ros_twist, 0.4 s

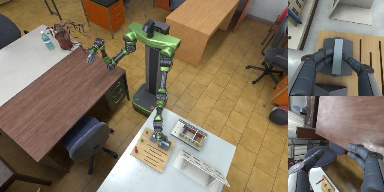R 483 -470 1157, 70 -9 -71, -69 -32 -65, 60, tips 0 -39 145, 12 38 146, -12 38 146. L 691 585 810, -8 53 -85, 100 9 -4, 20, tips 0 22 146, 12 -15 147, -12 -16 148. Base. Camera 1208 698 2386, -46 -31 -84, -54 84 -1

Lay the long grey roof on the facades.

right_twist: {linear: {x: 0.000, y: 0.000, z: 0.000}, angular: {x: 0.00, y: 0.00, z: 0.00}}
right_gripper: {position: 0.060}
right_thumb: {thumb_x: 0.000, thumb_y: 0.000, thumb_z: 0.000}
right_index: {index_x: 0.000, index_y: 0.000, index_z: 0.000}
right_middle: {middle_x: 0.000, middle_y: 0.000, middle_z: 0.000}
left_twist: {linear: {x: 0.001, y: 0.001, z: 0.020}, angular: {x: 0.00, y: 0.00, z: 0.00}}
left_gripper: {position: 0.002}
left_thumb: {thumb_x: 0.000, thumb_y: -0.016, thumb_z: -0.006}
left_index: {index_x: 0.000, index_y: 0.014, index_z: -0.005}
left_middle: {middle_x: 0.000, middle_y: 0.000, middle_z: -0.004}
cmd_vel: {linear: {x: 0.000, y: 0.000}, angular: {z: 0.000}}
